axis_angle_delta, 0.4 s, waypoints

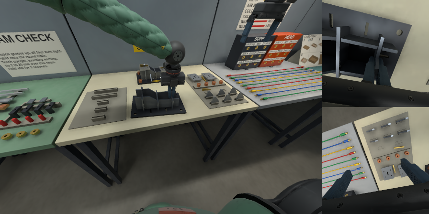R 643 -535 290, 0 0 -100, 0 100 0, 110. L 595 -144 52, 0 0 -100, -4 -100 0, 6. Camera 143 -19 389, 73 -11 -67, -16 -99 0

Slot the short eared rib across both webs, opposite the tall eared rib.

right position: 0.0 0.0 0.0; rotation: -0.75 -0.66 0.03 0.1
left position: 0.0 0.0 -0.1; rotation: -0.09 0.55 0.83 0.1; gripper: 1.7
